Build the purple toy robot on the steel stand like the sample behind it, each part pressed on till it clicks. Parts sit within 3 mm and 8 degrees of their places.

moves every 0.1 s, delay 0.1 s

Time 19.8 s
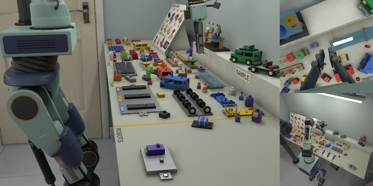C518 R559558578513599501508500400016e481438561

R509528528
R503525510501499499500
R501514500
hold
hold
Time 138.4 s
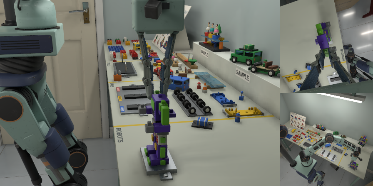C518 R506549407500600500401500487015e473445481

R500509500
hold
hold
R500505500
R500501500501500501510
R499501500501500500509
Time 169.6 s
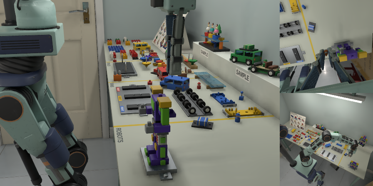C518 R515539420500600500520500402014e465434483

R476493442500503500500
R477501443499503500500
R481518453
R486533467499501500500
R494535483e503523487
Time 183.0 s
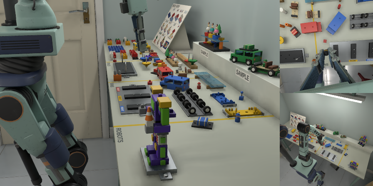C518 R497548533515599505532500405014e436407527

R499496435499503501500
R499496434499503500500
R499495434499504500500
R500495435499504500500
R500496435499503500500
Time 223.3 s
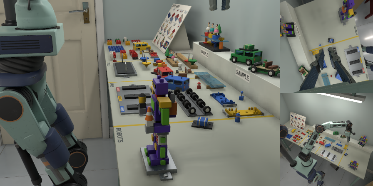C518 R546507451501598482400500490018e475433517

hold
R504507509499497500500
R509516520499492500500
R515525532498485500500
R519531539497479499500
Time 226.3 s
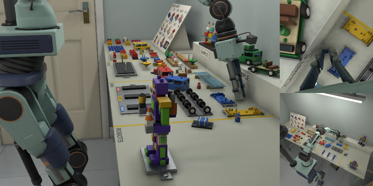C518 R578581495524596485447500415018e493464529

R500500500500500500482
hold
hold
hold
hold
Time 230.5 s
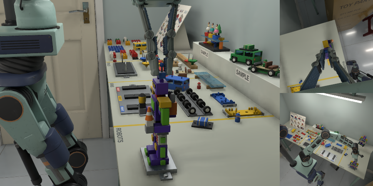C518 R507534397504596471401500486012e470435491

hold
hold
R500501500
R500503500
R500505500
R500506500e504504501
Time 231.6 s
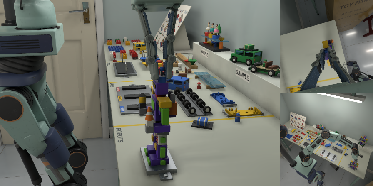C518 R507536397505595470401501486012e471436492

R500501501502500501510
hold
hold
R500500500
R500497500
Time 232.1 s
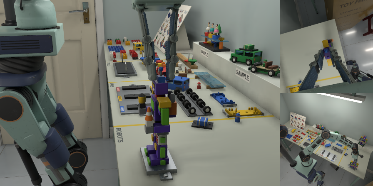C518 R507536397504596471401500486022e471436491

R500484500
R500470502
R498466514
R495472530500499500500
R492487547500498500500
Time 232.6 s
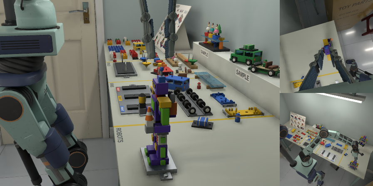C518 R507524401504596472401500485022e468431495

R489501560501498500500
R489508565501497501500
R489510565502496501500
R489510564503494501500
R489510564503493501500
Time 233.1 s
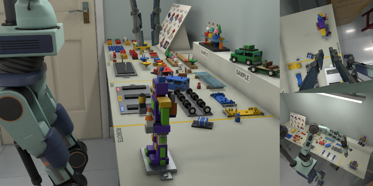C518 R500526434506596473402501479022e456416515

R489510565503493502500e471486526
R489510565503493502500e471488522
R489510565504492501500e469488516
R489510564504492501500e469489511
R489510565503492502500e469491507
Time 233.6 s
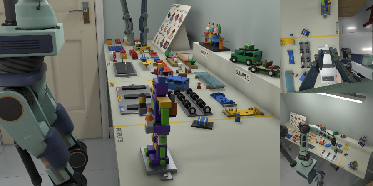C518 R494531470508597479406500465022e438408528

R489510565503492502500
R489510565504492502500
R488510565504492502500
R489509564503493502500
R489509565503493501500
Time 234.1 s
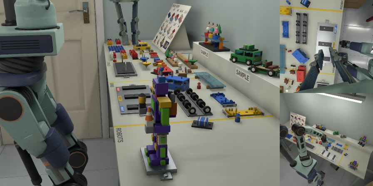C518 R487537505508598484413499451022e423404530

R489509566503492501500
R489509565504492502500
R490509565504492502500
R490509566503492502500
R489509565503492502500
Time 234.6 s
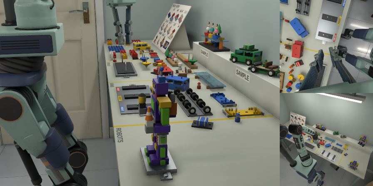C518 R480542541507599489421499439022e421404536

R489510567504492502500e501508531
R490509565504492502500e500509532
R489509566503492502500
R489510566503492503500
R490510568504492503500
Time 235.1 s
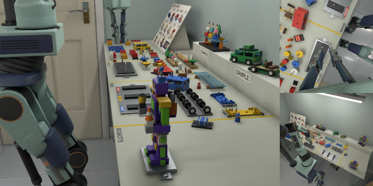C518 R473547576505600493431499428022e420409553

R490510567503492502500
R489510565503492502500
R489510566503493502500
R490510565503494502500
R489511567503494502500
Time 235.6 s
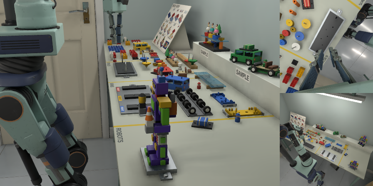C518 R467552612502600497442499419022e421418571

R489513564502495502500
R490522558
R493531546502498500500
R496532528502499500500
R500526511
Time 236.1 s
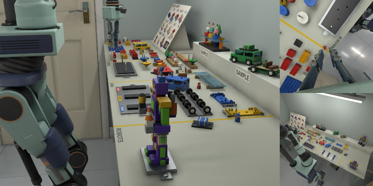C518 R461564642499600499448498415022e421434589

R502515502
R501506499
hold
hold
R501508500500499500500e499505504
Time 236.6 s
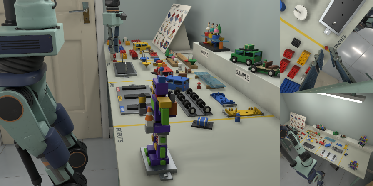C518 R461570643499600500447499415022e423439593

R500516500
R499522500500499500500
R500522500
R501518500
R500512500
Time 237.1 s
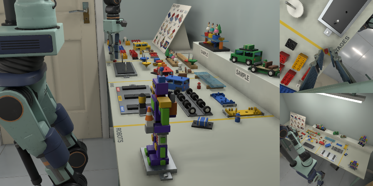C518 R461579643499600499449499414022e424444596

R500506500
hold
hold
R500499500500500500478
hold
R500500500
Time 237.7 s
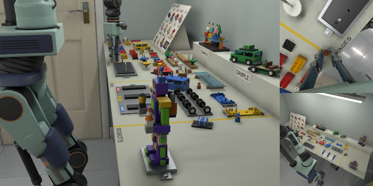C518 R461581643499600500449499414022e425446597

hold
hold
hold
hold
hold
R500484500
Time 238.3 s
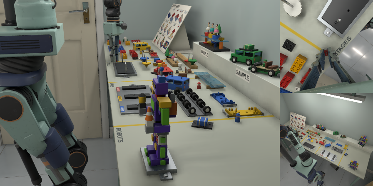C518 R461581643499600500449499414012e425446597

R500467498
R501454489
R504452478
R508461460499502500500
R509477445499503501500
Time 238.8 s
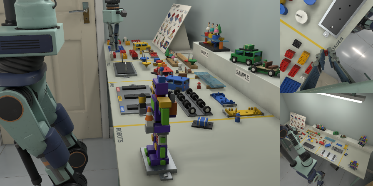C518 R462563638500600501449500414012e422433588

R511486438499504501500
R512490437499505500500
R511492436499506500500
R511491435499507500500
R512491435499508500500
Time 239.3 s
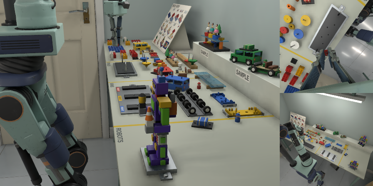C518 R468555606500600501442500419012e424418569

R512491435499508500500
R512491435499508500500
R511491436499508500500
R511491436499508500500
R512491435499508500500e500493475
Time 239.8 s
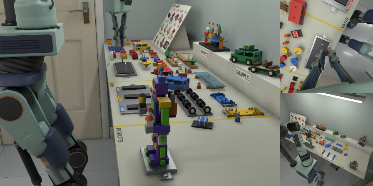C518 R474549571500600501430501428012e427409550

R512492436499508500500e500495478
R512492437498508500500
R512491436498508500500
R513491435499509500500
R513491436499508500500
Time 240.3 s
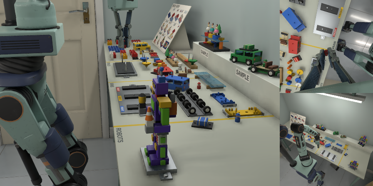C518 R481544536499600501420500440012e427405536

R513491436498508500500
R512491436498508500500
R512491436498508500500
R512491435499508500500
R512491434499508500500
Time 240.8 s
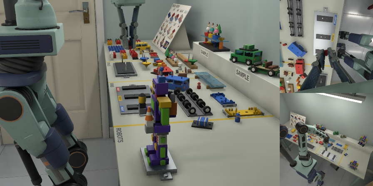C518 R488539501500600501412500453012e434406529

R512491436499508500500
R512491436499508500500e533514487
R511492437499508500500
R511491437499508500500
R511491438499508500500
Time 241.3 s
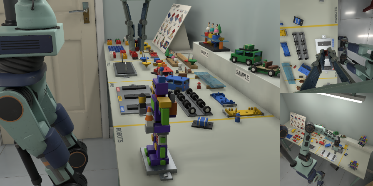C518 R494534466499600501406500467012e451413521

R511491438499508499500
R511491438499507499500
R511491437499506499500
R512491436499505499500
R512492437499504499500
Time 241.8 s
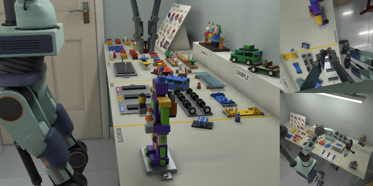C518 R501529431499600501402500481012e465426503

R511497440499503500500e513535456
R510504445e509538457
R507514464499501499500
R503518484
R502512496
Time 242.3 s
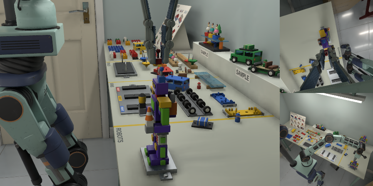C518 R506530402499600502401499486012e471444479

hold
hold
hold
hold
R500501500
R500502500
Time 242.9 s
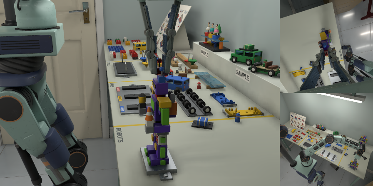C518 R507533401500600501401500486012e472446479

R500504500
R500505500
R500504500
hold
hold
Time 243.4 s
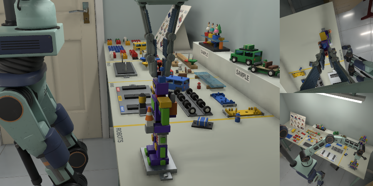C518 R507535401500600501401500486012e472446478

hold
R500502500
R500504500
R500506500
R500506500
R500509500
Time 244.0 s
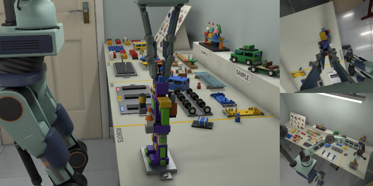C518 R507536401500600500401500486012e472446478

R500510500
hold
hold
R500504500
R500501500501500500510
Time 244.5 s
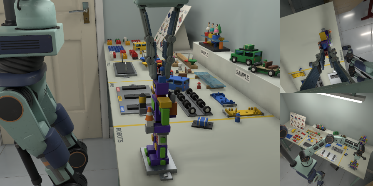C518 R507536401500600500401500486012e472446479

R500500500
hold
hold
R500497499500500500540
R500485499500500500540
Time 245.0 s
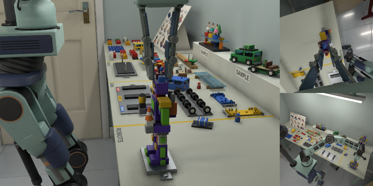C518 R507536401500600501401500486024e472446478

R500470500500500500540
R500457501500500500530
R500452501
R500459500
R500472500
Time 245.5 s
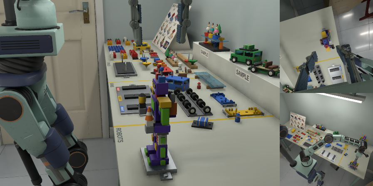C518 R507516401501600500401501486070e469441479

R500487500
hold
R500500500
hold
hold
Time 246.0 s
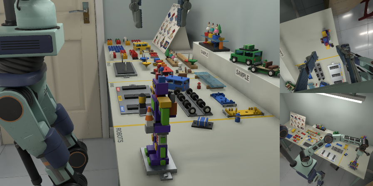C518 R507511401500600501401500486070e467440479

hold
hold
hold
hold
hold
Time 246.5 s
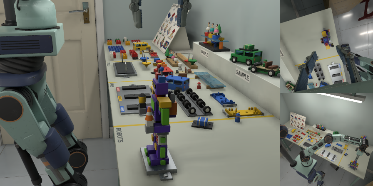C518 R507511401500600501401500486070e467440478

done
